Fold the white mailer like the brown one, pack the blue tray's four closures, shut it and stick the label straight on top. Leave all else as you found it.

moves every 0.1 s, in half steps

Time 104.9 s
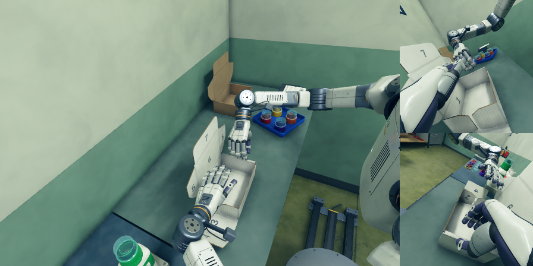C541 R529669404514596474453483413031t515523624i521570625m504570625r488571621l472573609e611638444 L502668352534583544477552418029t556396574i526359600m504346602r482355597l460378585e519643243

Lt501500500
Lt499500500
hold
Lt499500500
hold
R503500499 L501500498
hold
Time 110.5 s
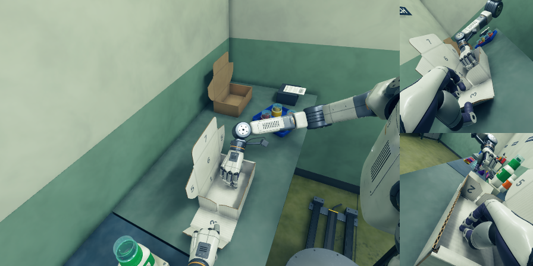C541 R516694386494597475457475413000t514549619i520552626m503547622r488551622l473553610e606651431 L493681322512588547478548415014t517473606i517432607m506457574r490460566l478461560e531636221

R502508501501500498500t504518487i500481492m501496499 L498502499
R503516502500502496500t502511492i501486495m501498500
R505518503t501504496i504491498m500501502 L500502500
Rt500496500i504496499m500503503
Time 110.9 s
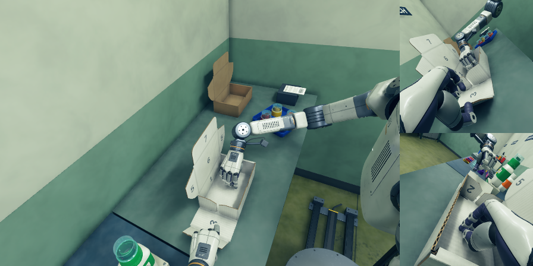C541 R515694386494597475456475414000t515547618i523551626m503546622r488551621l473553610e606651431 L493681322512588547478548415014t517473606i517432607m506457574r490460566l478461560e531636221

R506518502t498490502i500502501m500505504 L499502502
Rt498491502i499503501
R506518502
R506520502i499500500 L501508506503506499500
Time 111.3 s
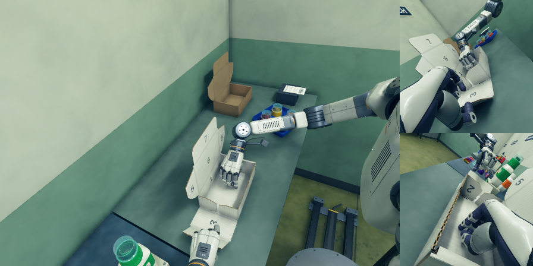C541 R515694386494597475456475414000t514540619i523553626m504546622r488551621l473553610e606651431 L493681322512588547478548415014t517473606i517432607m506457574r490460566l478461560e531636221

Rt499500501i499497499m499504503 L505520510503512499500
R504522500t502516495i498488495m500499501 L509534520504518498500
Rt504531485i497480490m500495498 L513544525507524497500
R506522502t505534480i497477487m501494497 L514548530507522497500
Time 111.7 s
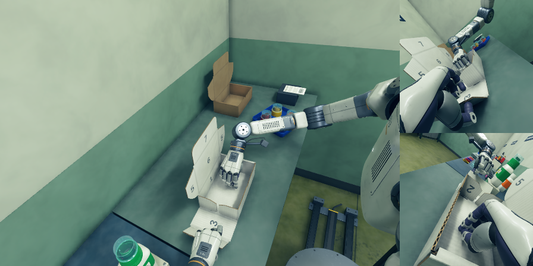C541 R515694386494597475456475414000t515546618i522550625m503545622r488551621l473553610e606651431 L495687325519586548468552421014t517474606i517432607m506457574r490460566l478461560e530643228

Rt505530482 L515548533504514498500
Rt506528483 L512538529
Ri498476487m502493497 L508524521
Rt506527483 L505512518491500504500
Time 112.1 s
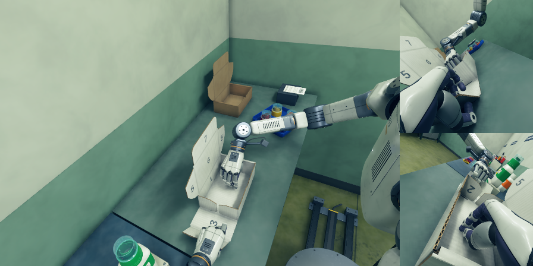C541 R516695386494596474456474414000t514550618i521552626m504547622r488551622l473553610e606651431 L498694331523584548463554424014t517473606i517432607m506457574r490460566l478461560e530648235

Ri498475487 L506506516477500509500
Rt504523485i498478489m500494497 L505496515480500509500
Rt503516490i498483492m499496499 L502486511
Rt501509494i499487495m499498500 L502476508
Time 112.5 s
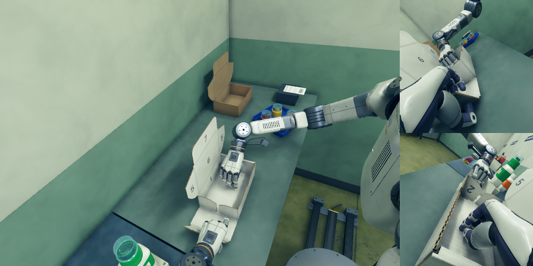C541 R516695386494596474456474414000t514550619i521552626m504547622r488551622l473553610e606651431 L499694333518591538461542418015t517474607i517432607m506457574r490460566l478461560e527646234

Rt501501498i501492498m500500502 L501468510500500500500l501500500e490484494
Rt500493501i501497499m500503503 L504462517497500501500
Rt499490502i500501500 L509456523493500503500t500499499
Rm499505504 L512456529487500506500
